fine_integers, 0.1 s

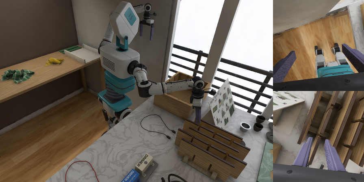R 105 -749 204, 7 -25 -97, -90 -43 5, 34. L 429 96 434, 0 0 -100, 0 -100 0, 128. Base. Camera -735 -1066 982, 55 60 -59, 75 -66 4
10460,-74885,20443,24994,-15716,2842,3387,42877,9622,43440,31393,-12,31,12800,0,0,0

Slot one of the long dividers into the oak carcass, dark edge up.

11378,-80531,20335,23897,-16868,3299,3387,42893,9616,43431,31401,-11,17,12800,0,0,0
